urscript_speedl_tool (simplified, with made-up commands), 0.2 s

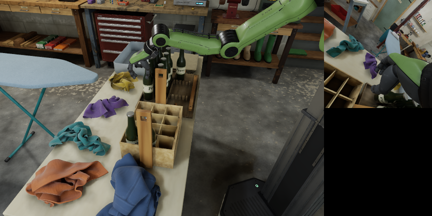R -94 499 878, 8 99 12, -96 4 27, 42, tips 15 18 124, 23 75 126, 6 75 126, -10 40 66. Base. Camera 773, 0 61 79, 100 -1 0

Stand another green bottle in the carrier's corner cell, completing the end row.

speedl(in_tool([-0.204, 0.064, 0.019, 0.03, -0.04, 0.47]), a=5)
rq_move(144)
set_thumb([0.000, 0.000, 0.000])
set_index([0.000, 0.000, 0.000])
set_middle([0.000, 0.000, 0.000])
set_ring([0.000, 0.000, 0.000])
set_base([0.000, 0.000, 0.00])
